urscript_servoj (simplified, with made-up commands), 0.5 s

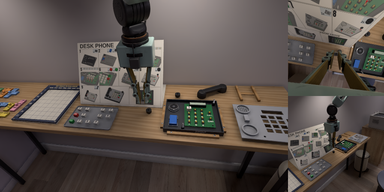R joints 46 50 92 1 37 41, 632 -615 91, 2 -1 -100, -100 -5 -2, 17. Torso joints 158. Camera 480 -83 520, 21 -77 -61, -98 -18 -11
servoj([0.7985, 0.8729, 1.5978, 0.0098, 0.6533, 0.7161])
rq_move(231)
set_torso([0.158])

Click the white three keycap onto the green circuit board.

servoj([0.9140, 0.7995, 1.7891, -0.0030, 0.5537, 0.6347])
rq_move(255)
